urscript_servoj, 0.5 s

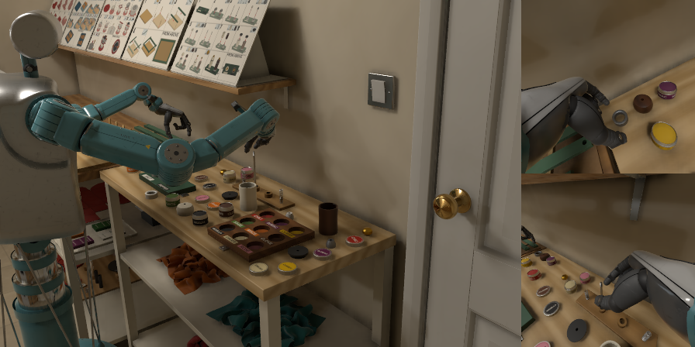R joints 68 38 -32 64 89 -73 4, 634 -245 169, -18 61 -77, 96 29 1, 14, tips 15 26 124, 15 68 126, 6 44 74. L joints 56 36 -19 68 59 -70 10, 655 326 83, -1 -39 -92, -100 0 1, 42, tips 15 -7 124, 15 -86 125, 6 -43 74. Torso joints 266. Base. Camera -211 -1596 656, 51 79 -34, 83 -55 -4
servoj([1.1919, 0.6645, -0.5670, 1.1189, 1.5606, -1.2817, 0.0766]) # right
rq_move(217) # right
set_thumb([0.015, 0.026, 0.124]) # right
set_index([0.015, 0.068, 0.126]) # right
set_middle([0.006, 0.044, 0.074]) # right
servoj([0.9796, 0.6210, -0.3394, 1.1914, 1.0226, -1.2144, 0.1680]) # left
rq_move(142) # left
set_thumb([0.015, -0.007, 0.124]) # left
set_index([0.015, -0.086, 0.125]) # left
set_middle([0.006, -0.043, 0.074]) # left
set_torso([0.266])
set_base([0.000, 0.000, 0.0000])

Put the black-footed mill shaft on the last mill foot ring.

servoj([1.3367, 0.5411, -0.5850, 0.7704, 1.5414, -1.3076, -0.1003]) # right
set_thumb([0.015, 0.027, 0.125]) # right
set_middle([0.006, 0.043, 0.074]) # right
servoj([0.9798, 0.6207, -0.3391, 1.1900, 1.0237, -1.2143, 0.1667]) # left
rq_move(143) # left
set_middle([0.006, -0.043, 0.075]) # left
